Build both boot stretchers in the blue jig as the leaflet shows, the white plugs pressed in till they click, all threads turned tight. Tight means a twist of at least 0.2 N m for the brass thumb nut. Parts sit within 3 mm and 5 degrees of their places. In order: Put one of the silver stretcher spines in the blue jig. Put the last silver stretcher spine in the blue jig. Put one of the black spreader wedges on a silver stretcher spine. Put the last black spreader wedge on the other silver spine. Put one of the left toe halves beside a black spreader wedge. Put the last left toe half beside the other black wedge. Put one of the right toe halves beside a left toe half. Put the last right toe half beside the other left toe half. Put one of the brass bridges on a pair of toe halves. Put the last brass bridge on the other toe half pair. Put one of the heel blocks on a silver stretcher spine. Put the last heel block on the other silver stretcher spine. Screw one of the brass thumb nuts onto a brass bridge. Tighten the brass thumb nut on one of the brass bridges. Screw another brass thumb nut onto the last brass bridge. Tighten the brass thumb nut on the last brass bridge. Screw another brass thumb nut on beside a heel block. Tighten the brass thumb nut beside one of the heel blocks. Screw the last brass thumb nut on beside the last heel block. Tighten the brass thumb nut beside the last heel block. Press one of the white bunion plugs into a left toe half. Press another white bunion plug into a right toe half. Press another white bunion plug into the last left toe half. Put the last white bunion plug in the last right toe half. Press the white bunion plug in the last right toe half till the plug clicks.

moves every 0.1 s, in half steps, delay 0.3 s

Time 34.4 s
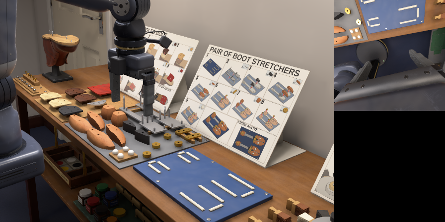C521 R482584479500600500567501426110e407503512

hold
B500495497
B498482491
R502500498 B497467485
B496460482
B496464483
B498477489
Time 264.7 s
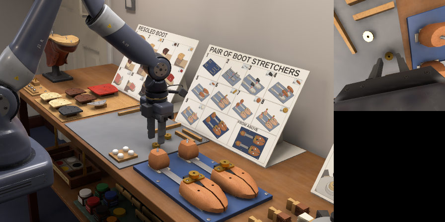C521 R494636544499600499560500420039e440515526

R500514500
hold
hold
R498498498502500500461
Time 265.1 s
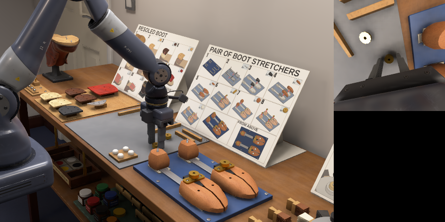C521 R494641544499600499559500419039e443517527

hold
R500500498500500500500
R500500500
hold
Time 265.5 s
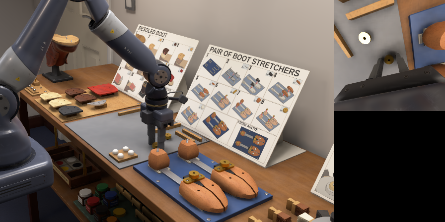C521 R494641544499600500559501419029e443517526

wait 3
R505484495
R511472490500496500500
R514470488500476500500
R516478485500454500500
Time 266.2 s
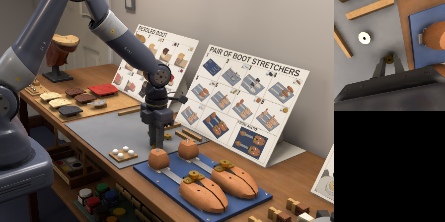C521 R495640544499600500559500419025e443516526

R516482485500440500500
R514484488500434500500
R516484485500432500500
R519482483500432500500
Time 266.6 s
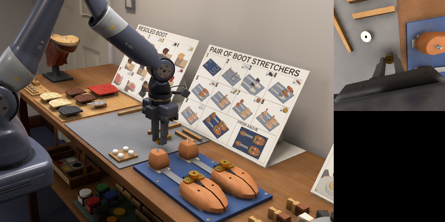C521 R498635541499600500576500435025e441515524

R523478482500432500500
R523478482500432500500
R523478480500432500500
R521480480500430500500
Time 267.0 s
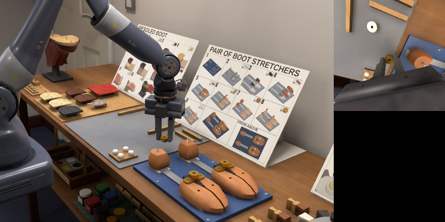C521 R502632538499600500598501481025e442515522

R521478482500430498500
R523478482500430498500
R523478480500432500500
R523480480500432500500
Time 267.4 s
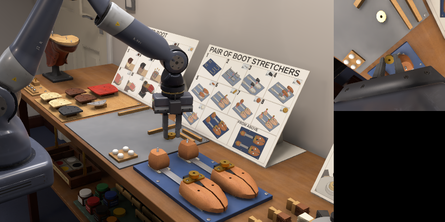C521 R507627534499600500595501532025e442515520

R517484483500432500500
R514488488500432500500
R513490490500432500500
R513492490500434500500
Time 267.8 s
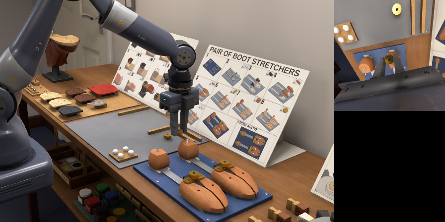C521 R512623530500600500566500575025e443515518

R514502488500460500500
R516508485
R511506490500498498500
hold
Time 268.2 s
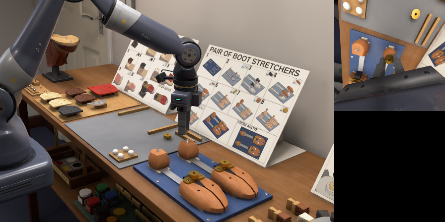C521 R515621528499600500525500597025e445516517

hold
hold
hold
R500502500
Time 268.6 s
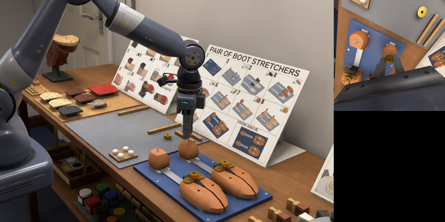C521 R517622526500600500522500598025e446517517

R502506500
R500510500
R500510500
R500508500
R498506500
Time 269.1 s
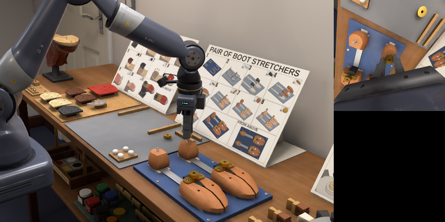C521 R517624526500600500522500597025e447518517

R498510500
R500510498
hold
hold
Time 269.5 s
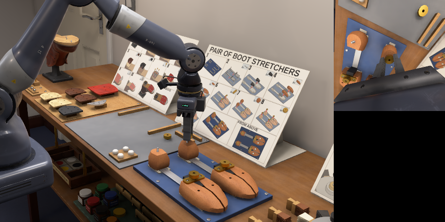C521 R517625526500600500522500597025e448519517

hold
R500500498500548500500
R500500498500596500500
R500500498500614500500
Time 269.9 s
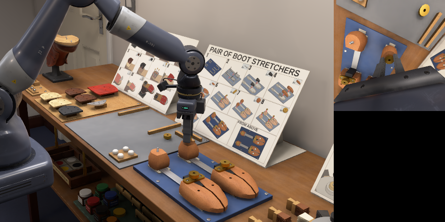C521 R517626526500600500522500597024e448519517

R498500498500616500500
R498500498500620500500
R498500500500618500500
R498500500500616500500
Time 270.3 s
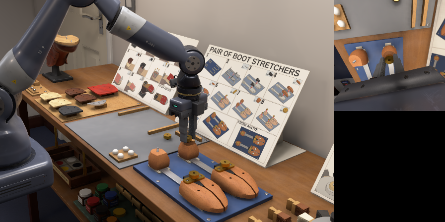C521 R517626526500600500584500554024e448519517

R498500500502616500500
R498500500502618500500
R498500500500618500500
R498500500500616500500
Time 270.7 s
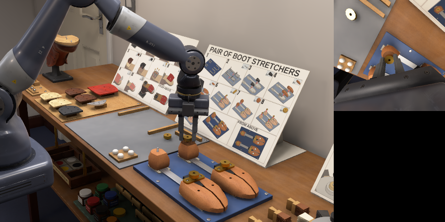C521 R517626526500600499595500470024e448519517

R498500500502616500500
R498500500502618500500
R500500500500618500500
R500500500500616500500
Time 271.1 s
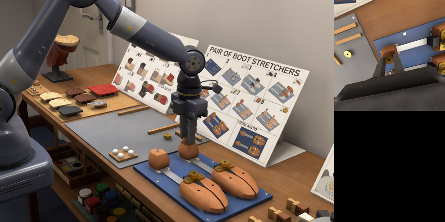C521 R517626526499600500538500407024e448519517

R500500500500618500500
R500500500500616500500
R500500500500618500500
R500500500500618498500
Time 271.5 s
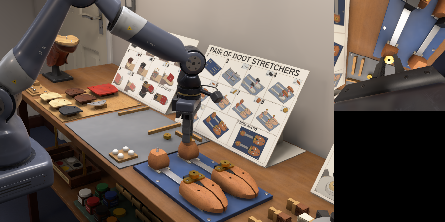C521 R517626526499600500453499411024e448519517

R500500500500618498500
R500500500500618500500
R500498500500616500500
R500498500500618498500
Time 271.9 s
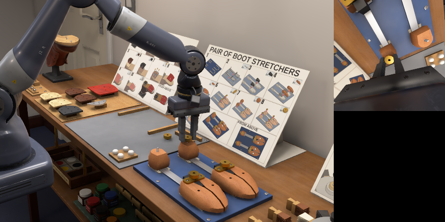C521 R517626526499600500402499479024e448519517

R500498500500616498500
R500498500500618500500
R500498498500610500500
R500498498500570498500
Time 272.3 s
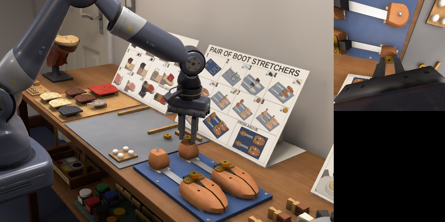C521 R517626526499600500421499561024e448519517

hold
R500498500500504500500
hold
hold
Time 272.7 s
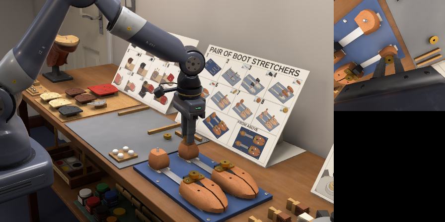C521 R517626526500600500462499593024e448519517

R500498500500500500510
R500498500500500500508
hold
R498500498
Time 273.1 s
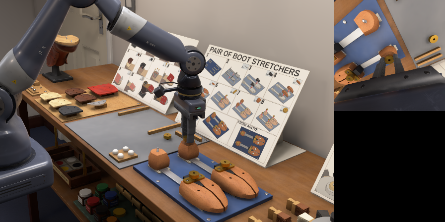C521 R518626526500600500463500593031e448519517

R498500498500492500500
R498500500500452498500
R498498500500410498500
R498498500500390500500
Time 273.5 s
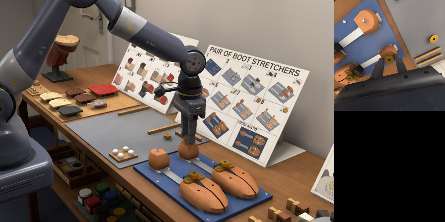C521 R517626526500600500457500590032e448519517

R498498498500386502500
R498500498500386500500
R498500500502388500500
R498498500500388500500
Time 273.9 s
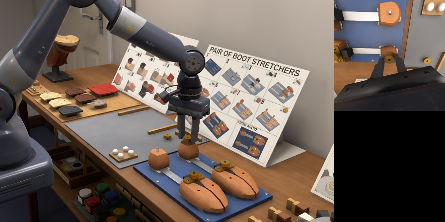C521 R517626526499600500409499541032e448519517

R500498498500388500500
R498498498500386500500
R498498498500388500500
R498498500500388500500
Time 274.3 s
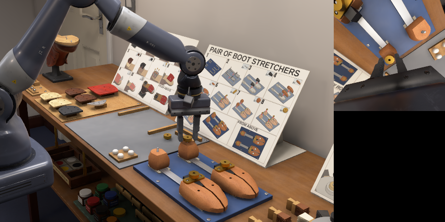C521 R517626526499600501414500449032e448519517

R500498500500388500500
R500500500500386500500
R498500498500386500500
R498498498500386500500
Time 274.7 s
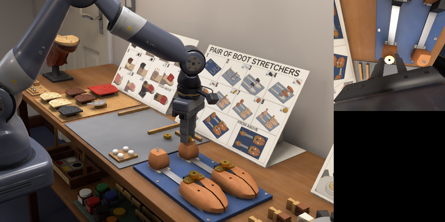C521 R517626526499600500470500405032e448519517

R500498500500388500500
R500498500500386500500
R498500500500388500500
R498498500500386500500
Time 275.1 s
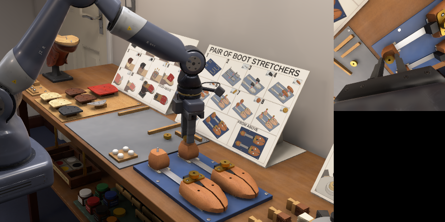C521 R517626526499600500560501420032e448519517

R498498500500386500500
R500498498500386500500
R500498498500386500500
R500498498500386500500
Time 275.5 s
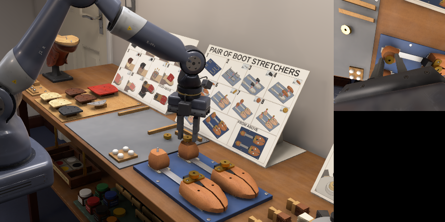C521 R517626526499600500600501492032e448519517

R498500500502386500500
R498500500502388500500
R498498498500394498500
R498498498500434498500
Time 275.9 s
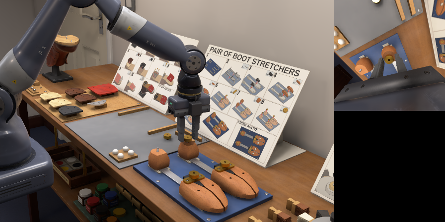C521 R517626526499600500579501561032e448519517

hold
hold
R500498500500500500500
hold
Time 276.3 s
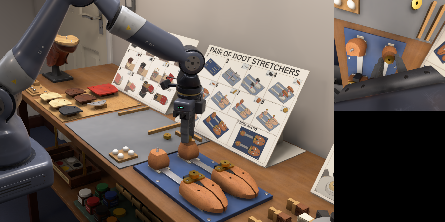C521 R517626526500600500539500592032e448519517

R498500500500500500467
hold
hold
R500498500
R500498500500508500500
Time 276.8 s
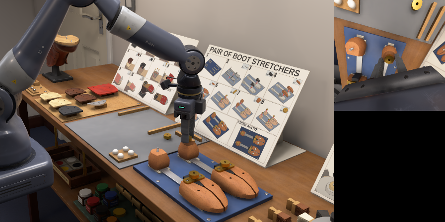C521 R517626526500600500539500592028e448519517

R500498500500548500500
R500498500500590500500
R500498500500610500500
R498500500500612500500
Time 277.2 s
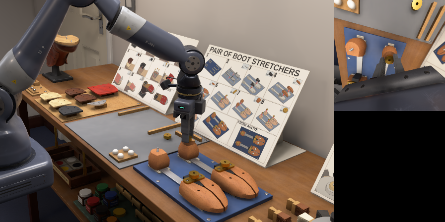C521 R517626526500600500545500589024e448519517

R498500500500614500500
R498500500500612500500
R498500500500614500500
R498500500500614500500
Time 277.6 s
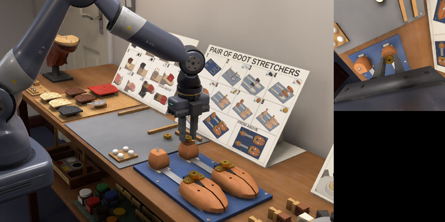C521 R517626526500600500598500520024e448519517

R498500500502614500500
R498500500502614500500
R498500500500614500500
R498500502500612500500
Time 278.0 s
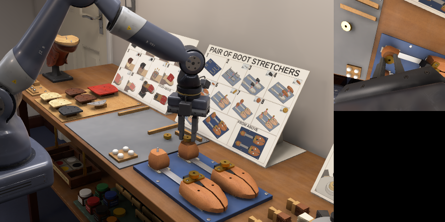C521 R517626526500600500580500440024e448519517

R498500502502612500500
R500500500502614500500
R500500500502614500500
R500500500502612500500
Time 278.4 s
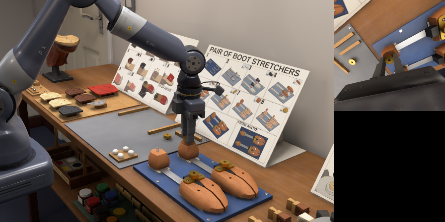C521 R517626526499600500508500400024e448519517

R500500502500614500500
R500500502500614500500
R500500502502614500500
R500502500502614498500
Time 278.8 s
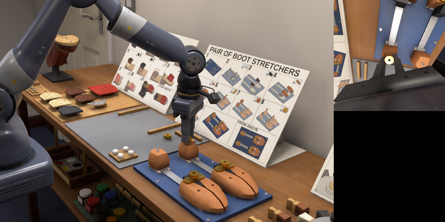C521 R517626526499600500439499421024e448519517

R500502500500616498500
R500502500500614500500
R500502500500612500500
R500502500500612498500
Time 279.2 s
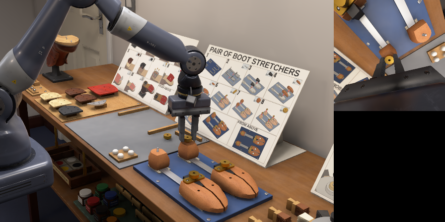C521 R517626526499600500400499494024e448519517

R500502500500614498500
R500502500500606500500
R500502500500566500500
hold
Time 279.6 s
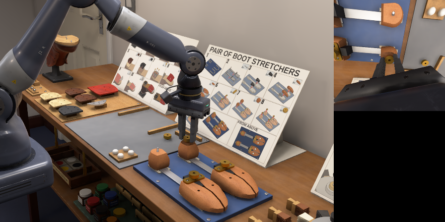C521 R517626526499600500429499571024e448519517

hold
hold
R502502500500500498510
R502502500500500498509
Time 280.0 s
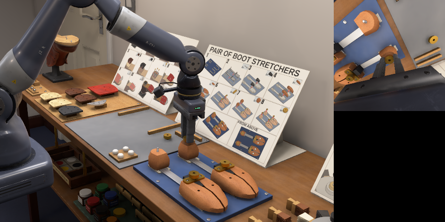C521 R517626526499600500463499593024e448519517

hold
R498498498
R498498498500474500500
R498498500500430500500
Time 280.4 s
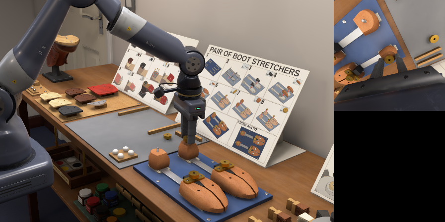C521 R517627526500600500463500593033e448519517

R500498500500398500500
R500498500500388500500
R498500500500388500500
R498500500500388500500
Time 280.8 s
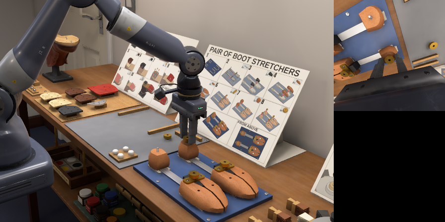C521 R517627527500600500434500575033e448519517

R498498500500386500500
R498498498500386500500
R498498498500388500500
R500498500500388500500
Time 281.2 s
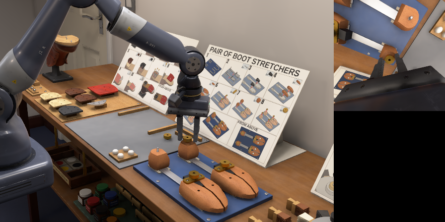C521 R517627527500600501400500500033e448519517

R500498500500388500500
R498500500500386500500
R498500498500386500500
R498498498500388500500
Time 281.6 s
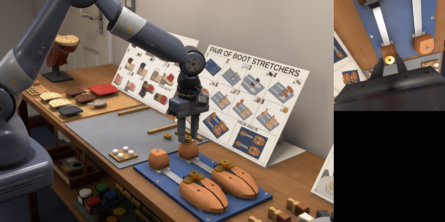C521 R517627527499600501433500425033e448519517

R500498498500388500500
R500498500500388500500
R498498500500388500500
R498498500500388500500
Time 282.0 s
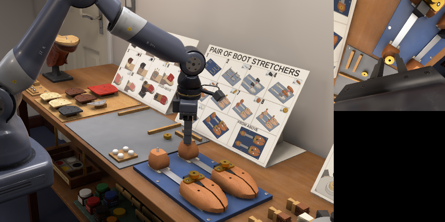C521 R517627526499600500512500401033e448519517

R498498500500388500500
R500500500500388500500
R500500498500386498500
R500498498500386498500
